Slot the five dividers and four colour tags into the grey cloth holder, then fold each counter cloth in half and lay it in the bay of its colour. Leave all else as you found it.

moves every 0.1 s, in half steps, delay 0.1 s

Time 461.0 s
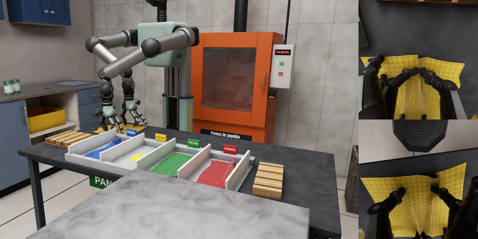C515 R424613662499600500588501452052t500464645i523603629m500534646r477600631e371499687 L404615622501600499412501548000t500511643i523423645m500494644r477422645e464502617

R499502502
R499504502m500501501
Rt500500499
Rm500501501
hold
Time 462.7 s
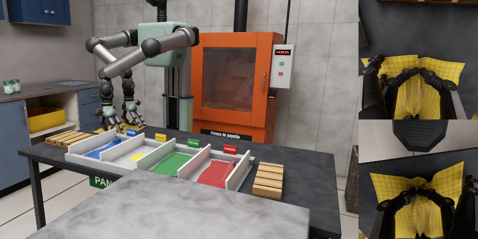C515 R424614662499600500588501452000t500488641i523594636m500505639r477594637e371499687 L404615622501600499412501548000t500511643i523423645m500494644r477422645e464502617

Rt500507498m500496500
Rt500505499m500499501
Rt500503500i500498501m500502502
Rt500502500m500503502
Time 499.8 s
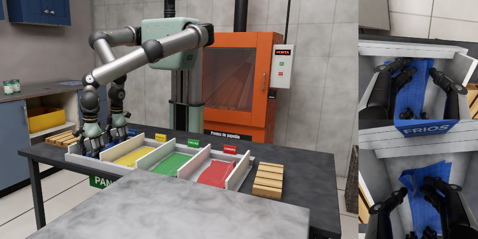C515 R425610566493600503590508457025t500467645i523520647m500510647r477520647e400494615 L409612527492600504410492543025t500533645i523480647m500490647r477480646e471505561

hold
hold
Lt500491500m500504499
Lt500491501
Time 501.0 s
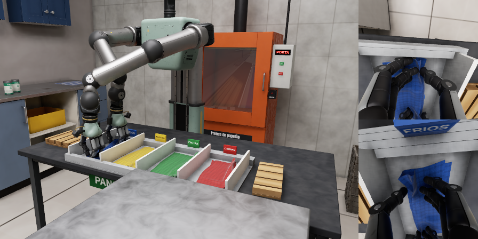C515 R425610566493600503590508457025t500467645i523520647m500510647r477520647e400494615 L409612527492600504410492543001t500511645i523480647m500493646r477480646e472505561

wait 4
L505498504
hold
L505496504
hold
hold
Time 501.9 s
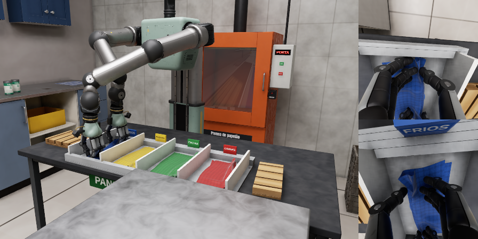C515 R425610566493600503590508457025t500467645i523520647m500510647r477520647e400494615 L409612527492600504410492543000t500510645i523480647m500492646r477480646e472505560

hold
Rt500507502m500496499
Rt500508501
Rt500509501m500497499
Rt500510499
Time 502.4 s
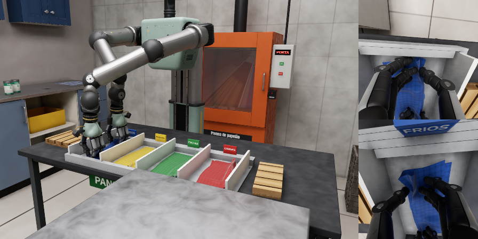C515 R425610566493600503590508457016t500473646i523520647m500507646r477520647e400494615 L409612527492600504410492543000t500510645i523480647m500492646r477480646e472505560

Rt500511499
Rt500511499
Rt500510499
Rt500511498
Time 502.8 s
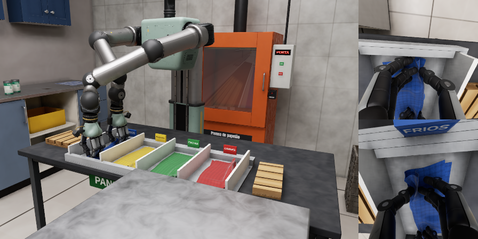C515 R425610566493600503590508457004t500484645i523520647m500507646r477520647e400494615 L409612527492600504410492543000t500510645i523480647m500492646r477480646e472505560

hold
hold
hold
hold
R504494500 L508494502
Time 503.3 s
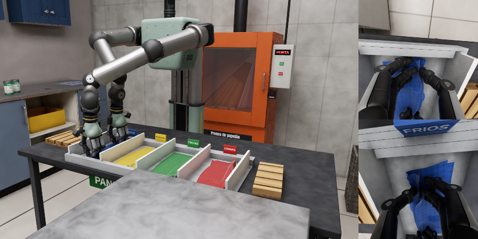C515 R425610566493600503590508457001t500490645i523520647m500509647r477520647e400494615 L409612527492600504410492543000t500510645i523480647m500492646r477480646e472505560

R507488499 L511490501
R510486498499500497500 L512486497
R510488498 L512486497
R509488500 L512486499499500497500
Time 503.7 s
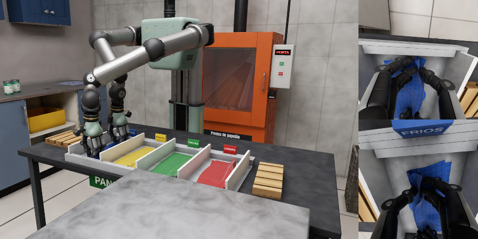C515 R427608566493600503590507457001t500490645i523520647m500509647r477520647e400493615 L410611526492600504410492543000t500510645i523480647m500492646r477480646e474504558

R509488500499500497500 L512488499
R510488498 L512486499
R510486498499500497500 L514486498
R512486497499500497500 L514484498499500497500
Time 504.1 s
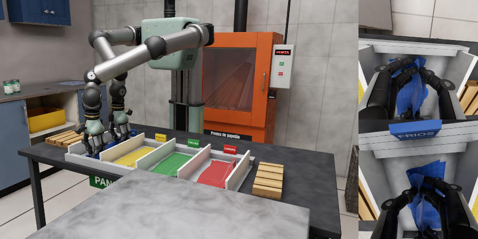C515 R428606565495600502590506457001t500490645i523520647m500509647r477520647e400492615 L412608525494600503410493543000t500510645i523480647m500492646r477480646e476501556

R512486497 L514484498
R511486496499500497500 L512486499499500497500
R508486497497500496500 L512486499
R504492500 L509490500
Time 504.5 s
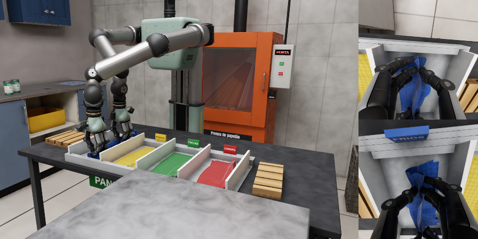C515 R431603564497600502590504457001t500490645i523520647m500509647r477520647e400491615 L415606524495600503410494543000t500510645i523480647m500492646r477480646e478499554

R504496502
L503498504
R501498503
hold
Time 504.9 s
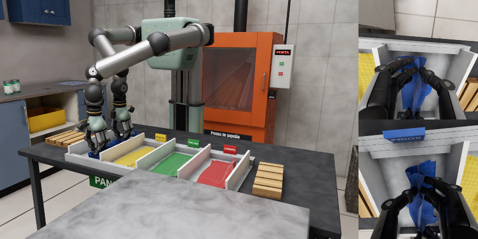C515 R432602564498600501590502457001t500491645i523520647m500509647r477520647e400490615 L416605524495600503410495543000t500510645i523480647m500492646r477480646e478498553

hold
L501498503
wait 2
R504496502 L506492501
R506494501501500503500 L509488500
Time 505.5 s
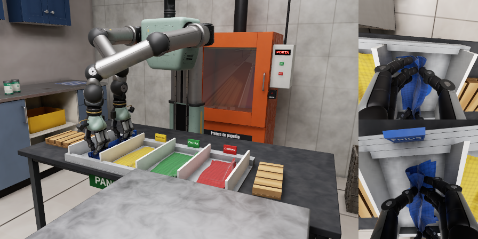C515 R432602564498600501590502457001t500491645i523520647m500509647r477520647e400490615 L415605523495600503410495543000t500510645i523480647m500492646r477480646e478498553

R507492499 L512486499501500503500
R507492499501500503500 L512486499
R507492499501500503500 L512486497501500503500
R507494499501500503500 L509486500501500503500
